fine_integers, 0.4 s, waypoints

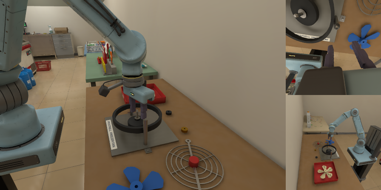R 470 -165 165, 0 1 -100, 37 -93 -1, 44. Base. Camera 356 -621 429, 28 87 -41, 95 -31 -2
46967,-16485,16506,-30784,-5929,-45,4361,0,0,0

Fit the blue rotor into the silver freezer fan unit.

43505,-26884,14995,-30804,-5955,-57,4361,2,-11,1
